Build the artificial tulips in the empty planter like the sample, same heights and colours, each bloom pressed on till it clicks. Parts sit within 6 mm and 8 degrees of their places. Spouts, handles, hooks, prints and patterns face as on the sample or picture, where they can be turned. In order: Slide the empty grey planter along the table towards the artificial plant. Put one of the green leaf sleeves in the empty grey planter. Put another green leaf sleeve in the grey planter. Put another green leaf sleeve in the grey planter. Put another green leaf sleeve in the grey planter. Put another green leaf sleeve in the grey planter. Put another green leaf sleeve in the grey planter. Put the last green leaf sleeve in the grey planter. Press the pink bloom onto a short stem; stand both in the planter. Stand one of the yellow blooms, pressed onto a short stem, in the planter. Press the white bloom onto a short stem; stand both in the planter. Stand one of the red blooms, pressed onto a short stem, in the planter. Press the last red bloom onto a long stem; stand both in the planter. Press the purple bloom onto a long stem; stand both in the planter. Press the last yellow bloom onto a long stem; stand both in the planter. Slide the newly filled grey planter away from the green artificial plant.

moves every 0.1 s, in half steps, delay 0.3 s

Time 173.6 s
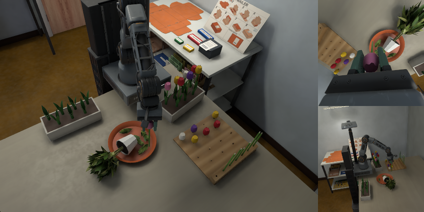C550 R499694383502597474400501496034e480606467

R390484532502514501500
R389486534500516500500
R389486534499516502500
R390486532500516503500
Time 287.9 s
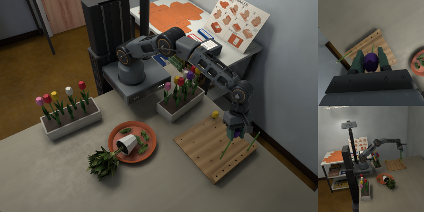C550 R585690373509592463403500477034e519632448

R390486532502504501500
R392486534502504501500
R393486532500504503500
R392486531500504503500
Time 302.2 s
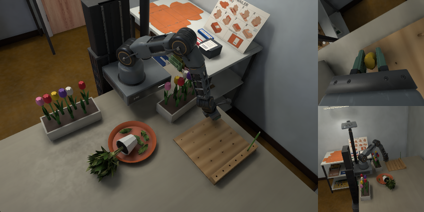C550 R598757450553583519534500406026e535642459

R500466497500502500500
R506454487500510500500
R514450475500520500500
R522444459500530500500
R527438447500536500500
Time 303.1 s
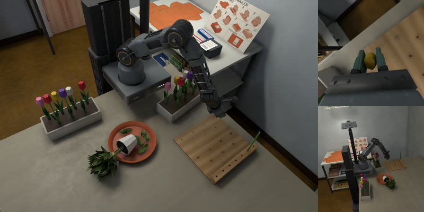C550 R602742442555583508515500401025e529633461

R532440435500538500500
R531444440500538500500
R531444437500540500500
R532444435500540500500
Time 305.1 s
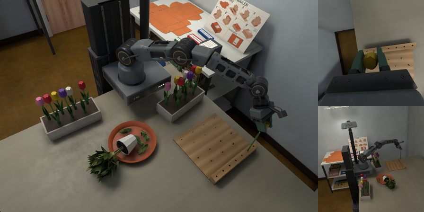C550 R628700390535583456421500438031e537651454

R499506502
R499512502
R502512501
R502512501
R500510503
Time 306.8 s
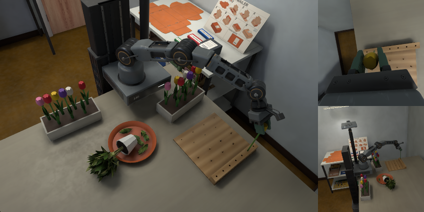C550 R628705390536582456422501438033e538652453

hold
hold
hold
R500492500
R500484500
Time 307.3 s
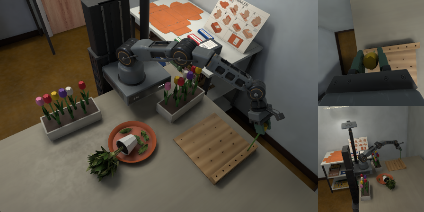C550 R628705390536582456422501438033e537651454

R500478500
R497480500
R498488499502500501500
R500496500
R500500500
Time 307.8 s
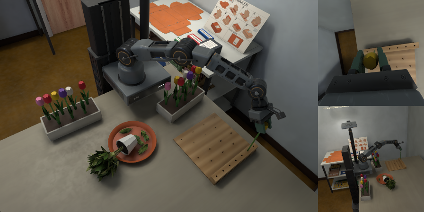C550 R628702390536582456422501438033e537651454

hold
hold
hold
hold
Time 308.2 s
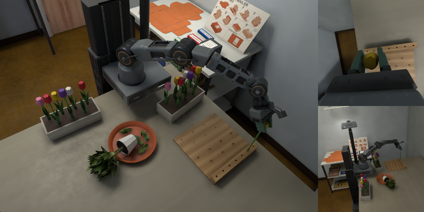C550 R628701390535583456422501438033e537651454

R500502500
R500508500499500502500
R501512498
R501512498
R500510497
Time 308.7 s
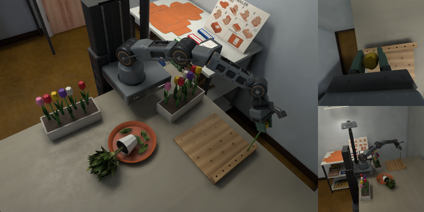C550 R628701390535583456422501438033e537651454

R498510499
R498508499
R500506500
R500506500
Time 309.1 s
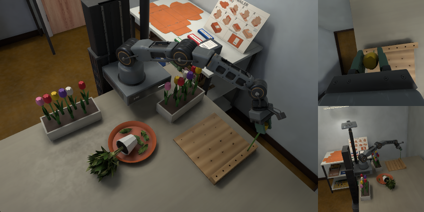C550 R628703390535583456422500438033e537652454

R500508500
R500508500
R500506500
hold
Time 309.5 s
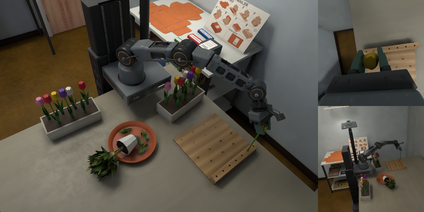C550 R628705390535583456422500438033e538652453

hold
hold
R501500498
R506502500
R508504499
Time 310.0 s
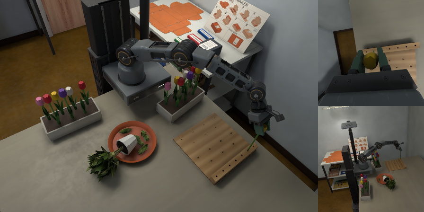C550 R628706390535583456422500438033e538653453

R506506500
R501508498
R498512499
R500514500
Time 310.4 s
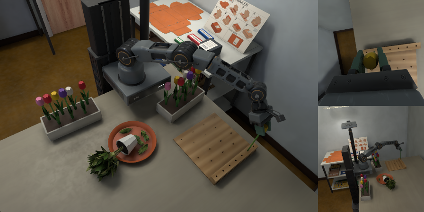C550 R629707390535583456422500438033e538655453

R501500498500500500500
R500500500
hold
hold
hold
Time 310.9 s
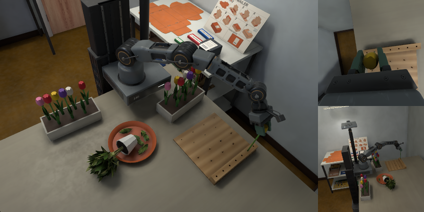C550 R629707390535582456422500438033e539655453

hold
R500504500502500501500
R501512498
R500520497
R500530497
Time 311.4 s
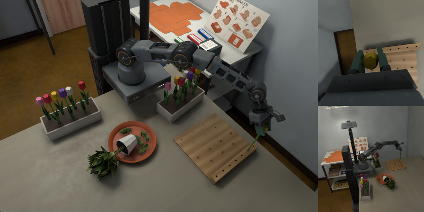C550 R629707390535583456422500438033e538655453

R500536497
R501538498
hold
hold
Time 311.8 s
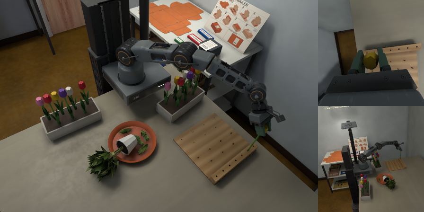C550 R629707390536582455422500438033e539656453

R498526499503500503504
R498518499
R500508500
R500498500
R500480500
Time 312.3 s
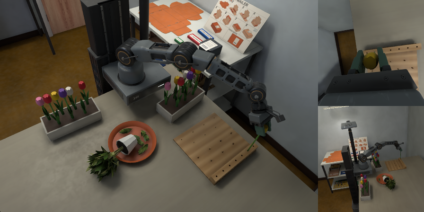C550 R629707390536582455422500438033e539656453

R500460500
R499444502
R494442500
R478448495
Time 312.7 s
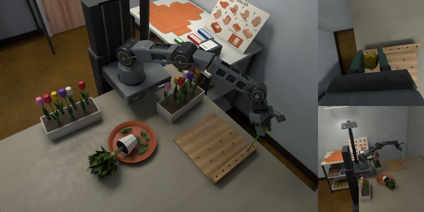C550 R629706390535583456422500438033e539655453

R455456488
R426464481
R404468483
R390474484
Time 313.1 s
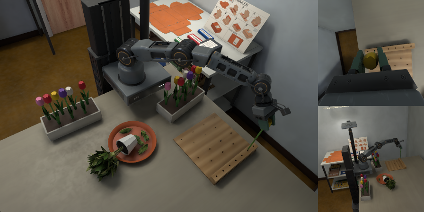C550 R629696390535583456422500438033e537650453

R386478489
R386482494
R384482497
R384482500
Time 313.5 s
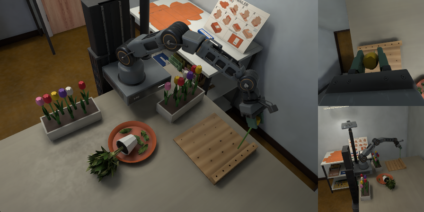C550 R609688386535583456422500438033e523630455

R384482503
R386484507
R386484510
R386484513
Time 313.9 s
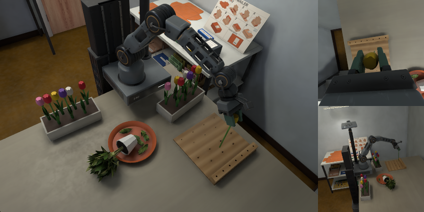C550 R585684385535583456422500438033e507616460

R388484514
R387486518
R388486520
R390486521
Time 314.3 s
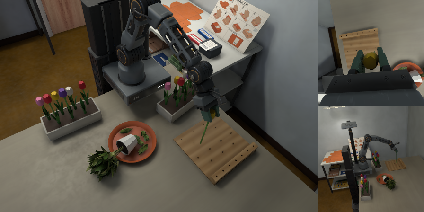C550 R561680387535583456422500438033e492608469

R388486523
R387486524
R387486527
R390486530
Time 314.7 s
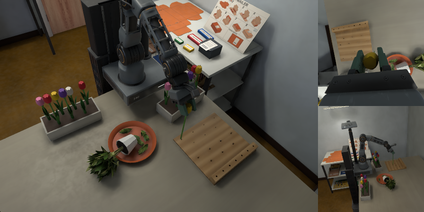C550 R540677391535583456422500438033e479603480

R390486530500502500500
R392486531
R390486532
R389486534
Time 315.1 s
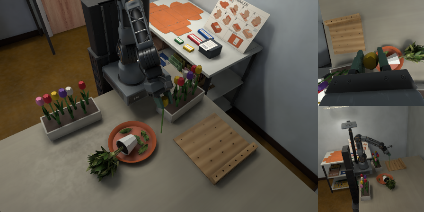C550 R514674398535583456422500438033e472603495

R391486535
R392488537
R391488538
R392486539
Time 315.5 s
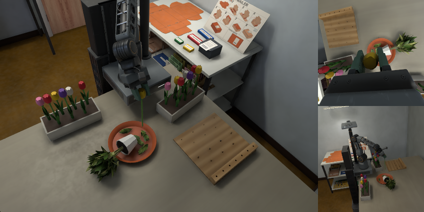C550 R491671405535583456421500439033e474605508

R391486541
R393488542
R391488544
R391488546
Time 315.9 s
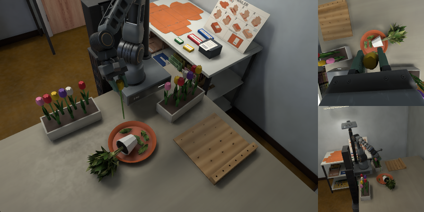C550 R468669413534583456421500439033e483606511

R391488546
R393488548
R395488549
R398490552
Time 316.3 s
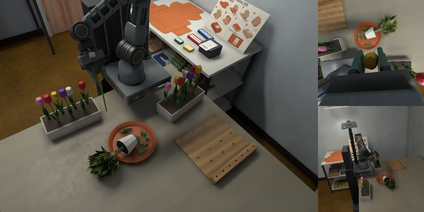C550 R449666422534583456421500439033e488605503

R403492548500500500500
R422494539
R444494528
R470496516
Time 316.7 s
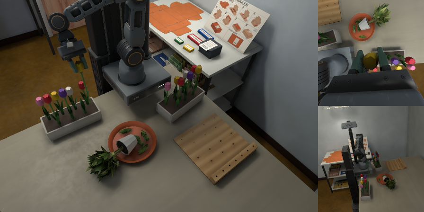C550 R427664432534583456421500439033e481603493

hold
hold
hold
hold
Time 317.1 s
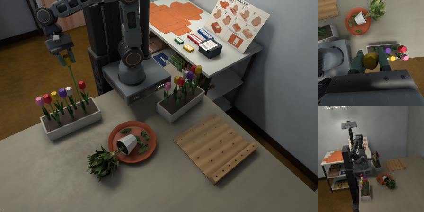C550 R413663440534583456421500439033e474603489

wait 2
R501516498
R503536497
R504552495
R504558495
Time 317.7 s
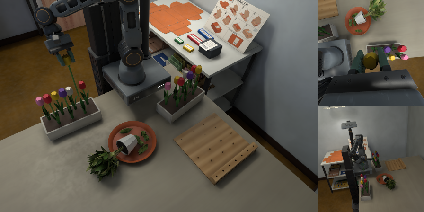C550 R413663440534583456421500439033e474603489

R507560495
R507560495
R505552497
R503538497
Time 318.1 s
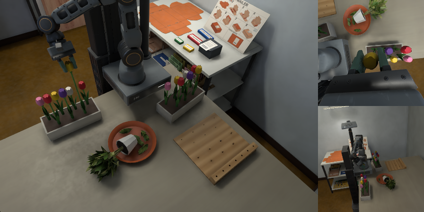C550 R413671439535583456421500439033e471603488

R501520498
hold
R500500500
hold
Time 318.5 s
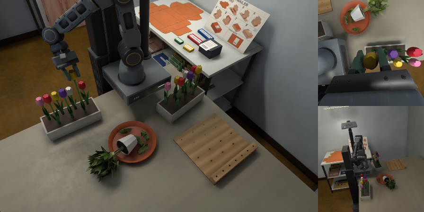C550 R414683439535583456421500439033e468603487

R500500500
R500504500
R500510500
R500512500
R500512500
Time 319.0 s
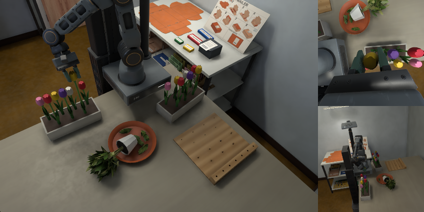C550 R415684438534583456421500439033e467603487

R500512500
R500512500
R500512500
R500512500
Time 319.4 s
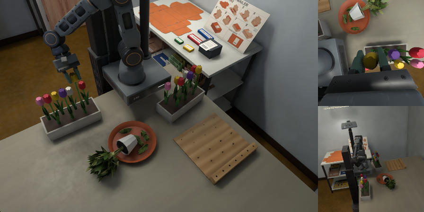C550 R414687438534583456421500439033e466603486

R500510500
R500510500
R500512500
R500512500
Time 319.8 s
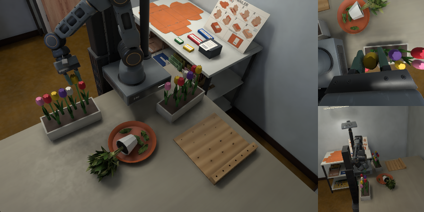C550 R414689438534583456421500439033e465603486

R500512500
R500512500
R500512500
R500510500
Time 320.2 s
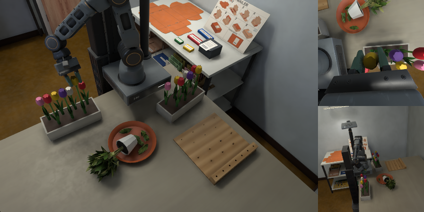C550 R414692438534583456421500439033e464604485

R500508500
hold
hold
hold
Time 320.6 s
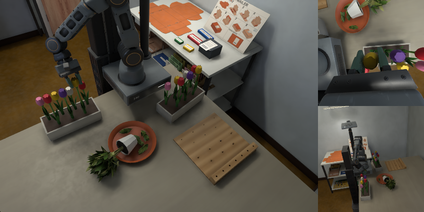C550 R414694438534583456421500439033e462604485

R500514500
R500528500
R500536500
R500532500
R500518500
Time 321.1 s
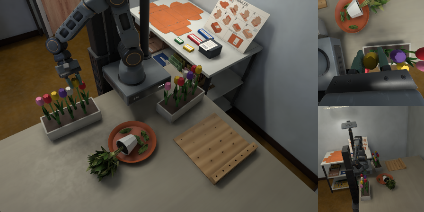C550 R414695438534583456421500439033e461604484

R500506500
hold
hold
hold
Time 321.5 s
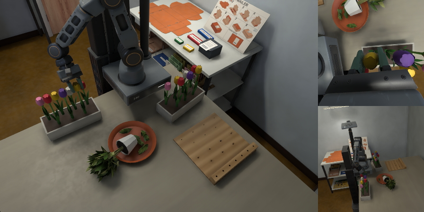C550 R414701438535583456421500439033e457605483

R500504500
R500508500
R500512500
R500512500
R500500500
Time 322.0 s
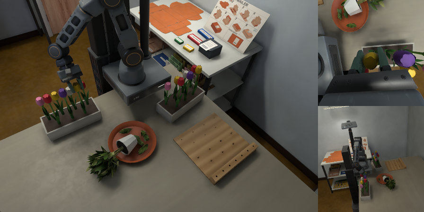C550 R415702438534583456421500438033e457605483

hold
hold
hold
hold
